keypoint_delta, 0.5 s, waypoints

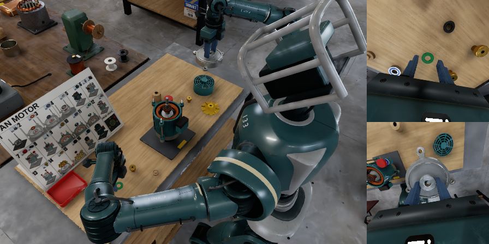R 126 649 938, -1 100 1, 59 0 81, 40. L -228 938 495, 0 100 0, 25 0 97, 47. Base. Camera 979, 2 76 65, 100 -3 0

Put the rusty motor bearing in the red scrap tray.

R500499500524500531477500468 L542362553508501498492501503 B500500500
